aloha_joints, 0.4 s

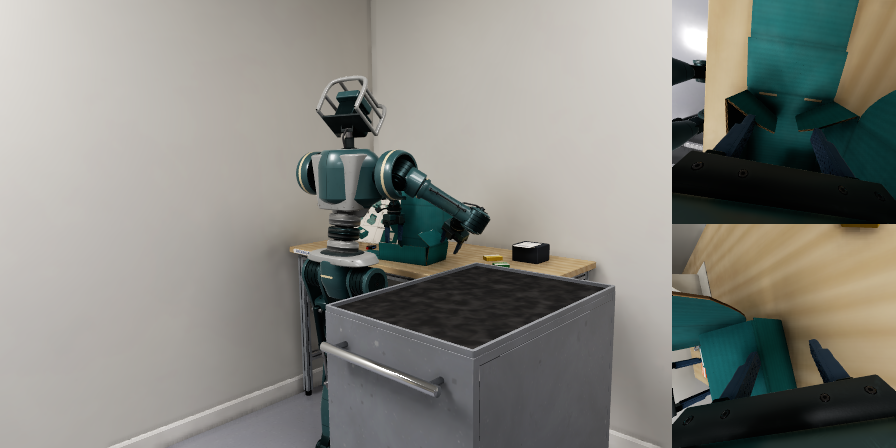R joints 38 48 -53 101 69 -52 43, 499 -146 80, 35 54 -77, 3 -82 -56, 68. L joints 76 33 -94 95 -102 82 -29, 456 129 89, -2 3 -100, 100 -4 -2, 78. Torso joints 494. Base. Camera -1516 -1424 533, 71 69 -14, 70 -72 -3
[1.333, 0.572, -1.642, 1.661, -1.787, 1.422, -0.499, 0.71, 0.655, 0.830, -0.930, 1.762, 1.209, -0.905, 0.743, 0.62, 0.494, 0.000, 0.000, 0.000]

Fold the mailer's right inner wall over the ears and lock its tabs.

[1.319, 0.571, -1.650, 1.653, -1.796, 1.406, -0.501, 0.71, 0.595, 0.823, -0.864, 1.723, 1.425, -0.803, 0.604, 0.62, 0.493, 0.000, 0.000, 0.000]
